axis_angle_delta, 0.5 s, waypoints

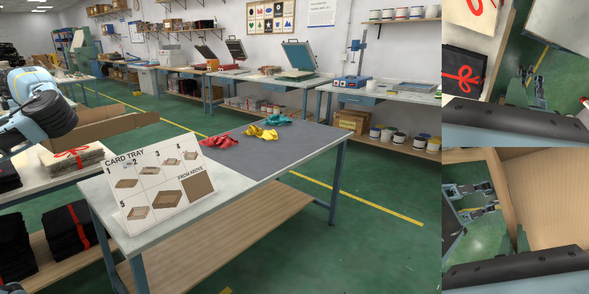R 368 -66 1162, 0 0 -100, 100 -1 0, 9. L 380 264 1142, -6 -1 -100, -1 -100 1, 0. Base. Camera 141 -1129 1474, 67 62 -40, 66 -75 -5

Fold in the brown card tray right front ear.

right position: 0.0 0.0 0.0; rotation: 0.40 -0.92 0.01 0.5; gripper: 0.0
left position: -0.1 0.0 0.0
base: -1.3 -7.5 4.1
